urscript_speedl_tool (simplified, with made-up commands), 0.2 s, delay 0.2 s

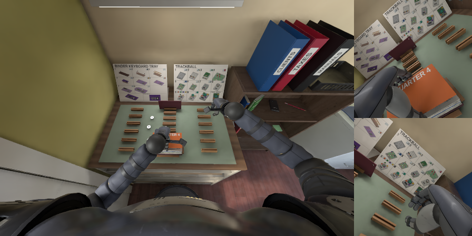R 215 541 435, 0 98 17, 2 -17 98, 20, tips 15 29 124, 21 64 126, 4 65 125, -13 65 122, -28 67 109. L -53 608 284, 5 100 1, -3 1 -100, 87, tips 15 5 125, 21 -97 126, 4 -96 125, -12 -96 121, -27 -93 108. Base. Head 0 54. Camera 716, 0 81 58, 100 0 0

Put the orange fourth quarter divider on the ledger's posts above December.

right: speedl(in_tool([0.000, 0.000, 0.000, 0.00, 0.00, 0.00]), a=5)
right: rq_move(203)
right: set_thumb([0.000, 0.000, 0.000])
right: set_index([0.000, 0.000, 0.000])
right: set_middle([0.000, 0.000, 0.000])
right: set_ring([0.000, 0.000, 0.000])
right: set_little([0.000, 0.000, 0.000])
left: speedl(in_tool([-0.002, 0.002, 0.034, 0.00, 0.00, 0.00]), a=5)
left: rq_move(65)
left: set_thumb([0.000, 0.000, 0.000])
left: set_index([0.000, 0.000, 0.000])
left: set_middle([0.000, 0.000, 0.000])
left: set_ring([0.000, 0.000, 0.000])
left: set_little([0.000, 0.000, 0.000])
set_base([0.000, 0.000, 0.00])
set_head([0.00, 0.00])
